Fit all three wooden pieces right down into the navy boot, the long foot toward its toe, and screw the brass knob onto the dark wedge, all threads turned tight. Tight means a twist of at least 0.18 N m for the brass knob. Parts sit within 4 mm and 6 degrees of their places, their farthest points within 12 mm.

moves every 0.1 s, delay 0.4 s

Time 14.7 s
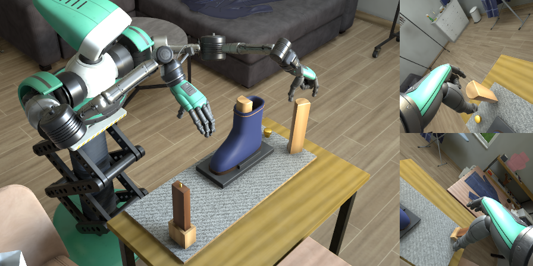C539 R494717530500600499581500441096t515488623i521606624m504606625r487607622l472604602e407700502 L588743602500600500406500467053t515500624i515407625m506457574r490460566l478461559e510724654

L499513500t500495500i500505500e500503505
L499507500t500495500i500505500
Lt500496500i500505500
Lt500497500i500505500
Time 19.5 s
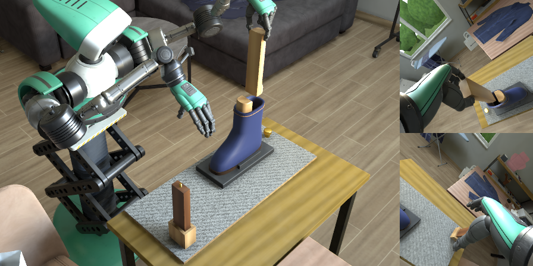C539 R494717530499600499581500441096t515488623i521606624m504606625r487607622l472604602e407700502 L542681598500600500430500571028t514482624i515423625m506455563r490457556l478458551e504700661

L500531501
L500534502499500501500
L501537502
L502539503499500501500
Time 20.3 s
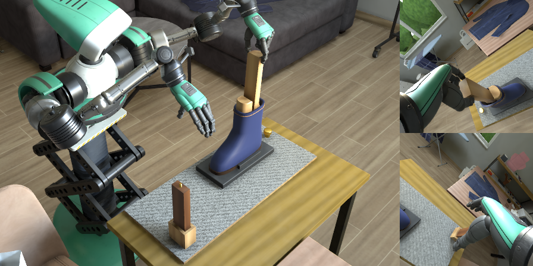C539 R494717530500600499581500441096t515488623i521606624m504606625r487607622l472604602e407701502 L542704599498600500432499573028t513482624i515422625m506455563r490457556l478458551e505712674

L501537502
L501535502
L501531501
L500526501501500499500
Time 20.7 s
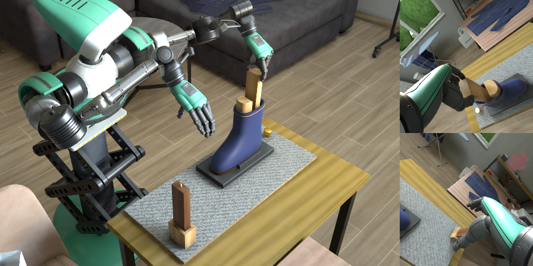C539 R494717530499600499581500441096t515488623i521606624m504606625r487607622l472604602e407701502 L543722600497600499432499573028t513482624i515422625m506455563r490457556l478458551e502721683

L499519500502500498500t506457484i507545482
L499511500502500497500
L499506500502500498500
L500503501502500498500
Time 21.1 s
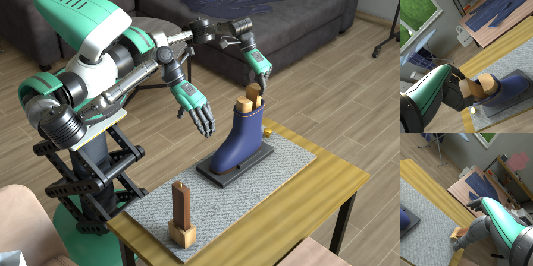C539 R494717530499600499581500441096t515488623i521606624m504606625r487607622l472604602e407701502 L544737601496600499432499573028t513482624i515422625m506455563r490457556l478458551e498725690

L500503501
L500503501
hold
L500501500
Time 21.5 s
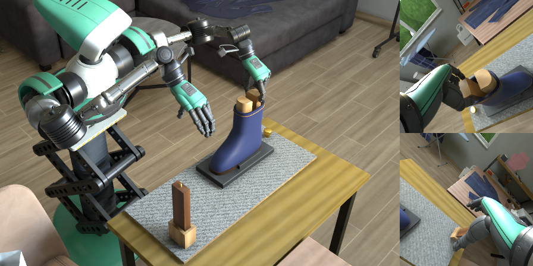C539 R494717530499600499581500441096t515488623i521606624m504606625r487607622l472604602e407701502 L544742601499600501432499573028t514482624i514422625m506455563r490457556l478458551e497726691

hold
hold
hold
R495500496 Lt502477495i503525495
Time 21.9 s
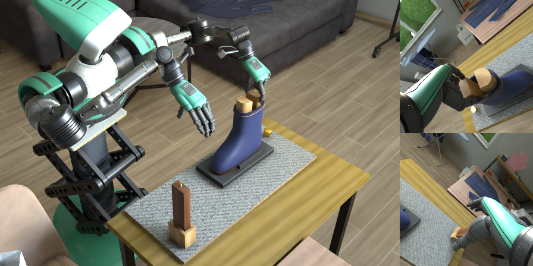C539 R494717530500600499581500441096t515488623i521606624m504606625r487607622l472604602e407701502 L544743601500600502432499573028t514482624i514422625m506455563r490457556l478458551e497726692

R488499491 Lt499500500i500501500
R477499482 L499500500t500501500i500499500
R467499475 L499499500t500501500i500498500
R460499469 L499498500t500501500i500499500
R456499467 L499497500t500502500i500498500
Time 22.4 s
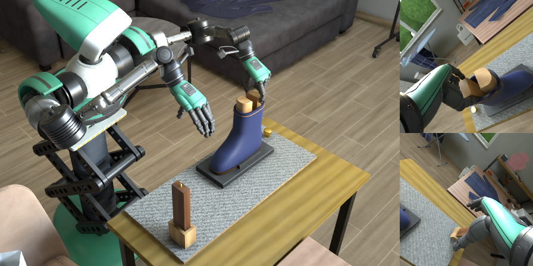C539 R493717529500600499581500441096t515488623i521606624m504606625r487607622l472604602e406701502 L545743601500600502432499573029t514483624i514422625m506455563r490457556l478458551e497726692

R455499466 L499492500t501509500i501492500m500501504r500501504l501502502
R455499466 L500486500t501513500i501487500m500502507r500501503l500501503
R456499466 L500478499t501513500i501487500m500502507r500502507l501502506
R456499465 L499473497i500493500m500500506r500501504l500501504
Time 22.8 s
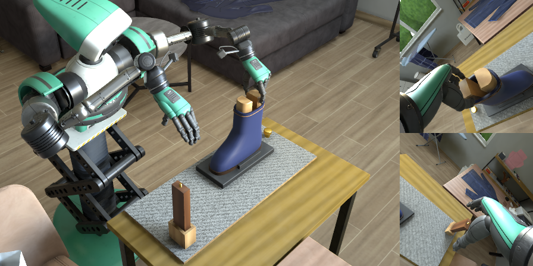C539 R481717519500600499581500441096t515488623i521606624m504606625r487607622l472604602e393704495 L544743601500600502432499573033t514485624i514419625m506455563r490457556l478458551e497726691

R455499465 L494476491t500503500i500499500m500500505
R455500466 L489482482i500502500r500500502l500500502e509493483
R455499466 L483488470m500500502e511493477
R456499466 L477494460500499500500r500500502e513495470
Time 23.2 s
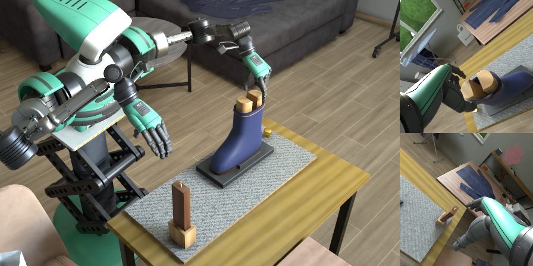C539 R462717505500600499581500441096t515488623i521606624m504606625r487607622l472604602e373710490 L544737601500600502432499573050t515497624i515407625m506457569r490459560l478460554e499726690

R458499467 L474499455r500500502l501500501e513497466
R461500469 L473501454e512498463
R467499474 L474503453499500501500l500500501e510497463
R474499480 L474504454e508497461
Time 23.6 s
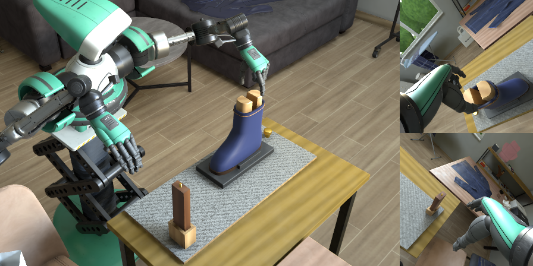C539 R443717490500600500581500441096t515488623i521606624m504606625r487607622l472604602e353715491 L540729594500600502432499573053t514500624i515406625m506457574r490459564l478460558e503723682

R482499487 L474505454e505495460
R489500492 L473505454
R495500496 L473504454
L473506454500499500500
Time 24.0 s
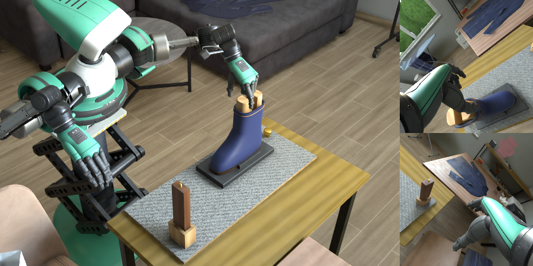C539 R426717477500600500581500441096t515488623i521606624m504606625r487607622l472604602e339719496 L529729574500600502431499573053t514500624i515407625m506457574r490459565l479460559e508722667

L474505454
L474506455
L474506455e490495460
L474505454e486493458
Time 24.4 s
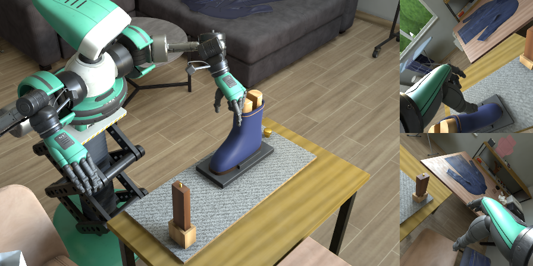C539 R421717473500600500581500441096t515488623i521606624m504606625r487607622l472604602e335720498 L517732554500600502431499572053t514500624i515407625m506457574r490459566l478460559e509720649

L474505454499499499500e483494459
L473505454e479495458
L473506455e477496461
L474505455498500500500e474495462
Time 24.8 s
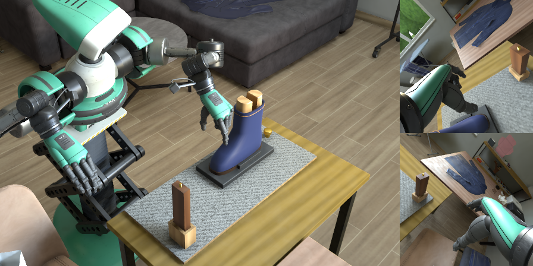C539 R421717473500600500581500441096t515488623i521606624m504606625r487607622l472604602e335720498 L506734534500600502430498572053t514500624i515407625m506457574r490459566l478460559e506718630

L476506457e472495465
L478505461e470488468
L482507468e473488475
L486506476499499500500e478489484
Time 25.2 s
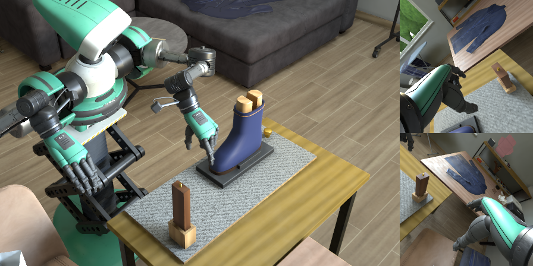C539 R421717473500600500581500441096t515488623i521606624m504606625r487607622l472604602e335720498 L495736515500600502430499571053t514500624i515407625m506457574r490459566l478460559e498716611

L492507485e486495490
L497505492e493496496
L500504498499500500500
hold
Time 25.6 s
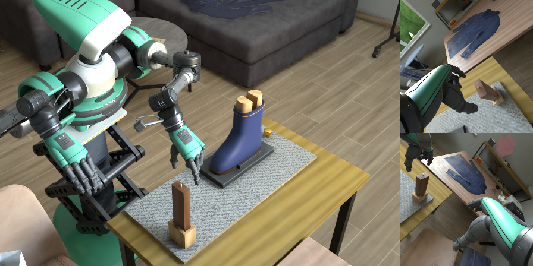C539 R421717473500600500581500441096t515488623i521606624m504606625r487607622l472604602e335720498 L485740498500600501430499571053t514500624i515407625m506457574r490459566l478460559e485712598

L500500501
hold
Lt501497500i500503500
L499503502t501495500i500505500
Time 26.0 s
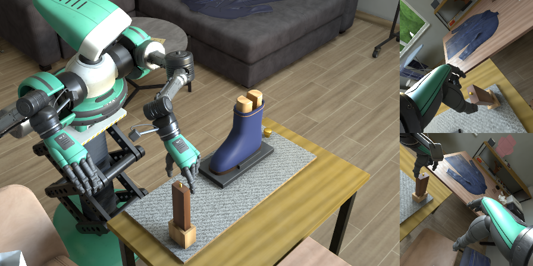C539 R421717473500600500581500441096t515488623i521606624m504606625r487607622l472604602e335720498 L483742493500600501429500571053t514500624i515407625m506457574r490459566l478460559e481710595

L498507504500501500500i500505500e505499504
L498513505t500495500i500505500e507498507
L499517505500501499500t500495500i500506500e507500506
L499518504t500495500i500505500
L500514502t500496500i500505500
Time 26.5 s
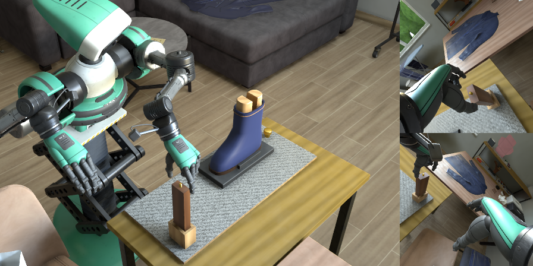C539 R421717473500600500581500441096t515488623i521606624m504606625r487607622l472604602e335720498 L483743494500600500429500571049t515498624i515409625m506457574r490459566l478460559e482710595

L500509501t500496500i500505500
L500503500t500496500i500505500
Lt500496500i500505500
Lt500496500i500505500
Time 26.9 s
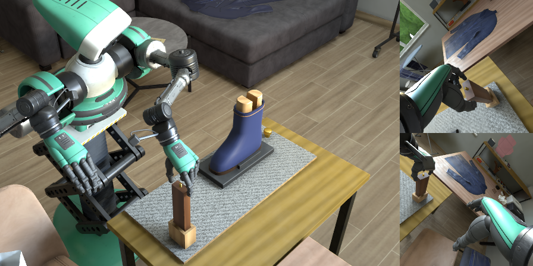C539 R421717473500600500581500441096t515488623i521606624m504606625r487607622l472604602e335720498 L482749495501600500430501572040t515492624i515416625m506457574r490459566l478460559e484710597

Lt500501500i500499500
Lt501485498i502515497m500500499r500500499l501500499
Lt503468492i504532491m500500497r500500497l501500498
Lt504455485i506543483l501500497
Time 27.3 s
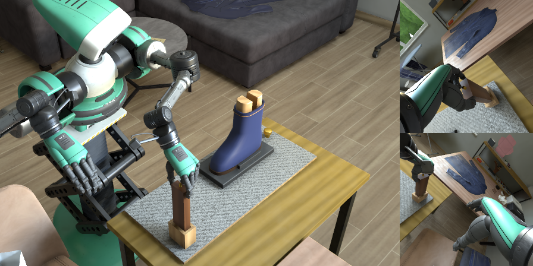C539 R421717473500600500581500441096t515488623i521606624m504606625r487607622l472604602e335720498 L482752496501600500430500572033t515487624i515422625m506457574r490459566l478460559e485712598

Lm500500497r500500497
Lt504455484i506543482m500500497r500500497l500500498
Li507544482m500500497l500500498
Lm500500497r500500497l500499498
L500498500
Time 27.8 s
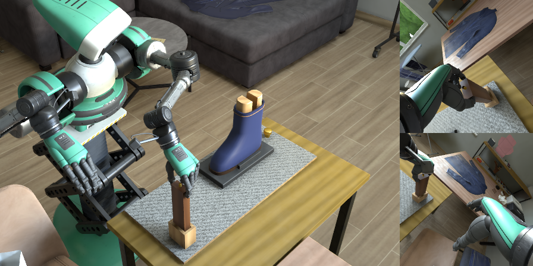C539 R421717473500600500581500441096t515488623i521606624m504606625r487607622l472604602e335720498 L482752496501600500430500572029t515485624i515424625m506456572r490459563l479460557e485712597

L500493500m500500497r500499497l500499498
L500485500
L500472501m500500497l500499498
L500461501m500499498r499499498l500499498
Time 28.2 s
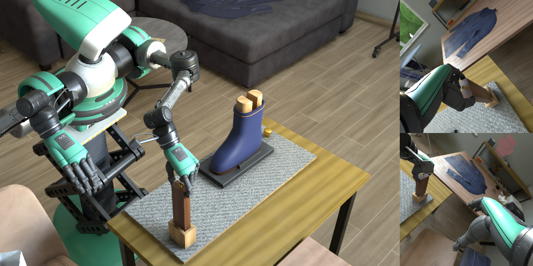C539 R421717473500600500581500441096t515488623i521606624m504606625r487607622l472604602e335720498 L482752496501600500430500572028t515484624i514424625m506456568r490460560l479460555e485712597

L500457501
L501459503e491476501
L506461512e498473511
L512462522e508477518
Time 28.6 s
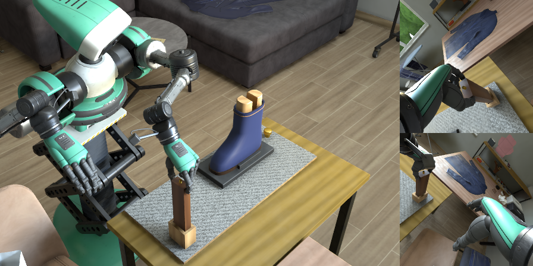C539 R421717473500600500581500441096t515488623i521606624m504606625r487607622l472604602e335720498 L482746495501600500430500572028t516484624i514424625m506456565r490459557l478459552e484709597

L518465531e517485525
L521463536e519484530
L521466539500500501500e519487532
L521468539e517489531
